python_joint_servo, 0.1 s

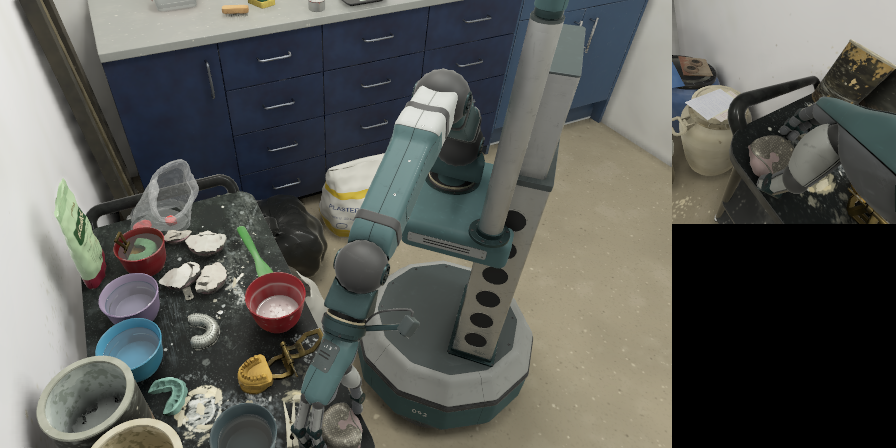R joints -86 40 72 27 25, 80 729 842, -25 15 -96, 40 92 4, 65, tips 15 8 124, 21 88 125, 4 89 125. Torso joints 406. Camera -53 1055 1563, 28 -68 -68, -93 -37 -1
arm.servo_j([-1.505, 0.693, 1.248, 0.463, 0.438])
arm.gripper.move(0.065)
arm.move_thumb(0.015, 0.008, 0.124)
arm.move_index(0.021, 0.088, 0.125)
arm.move_middle(0.004, 0.089, 0.125)
torso.move(0.406)

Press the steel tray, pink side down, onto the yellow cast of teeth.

arm.servo_j([-1.505, 0.694, 1.255, 0.454, 0.439])
arm.gripper.move(0.068)
arm.move_thumb(0.015, 0.005, 0.124)
arm.move_index(0.021, 0.089, 0.125)
arm.move_middle(0.004, 0.088, 0.125)
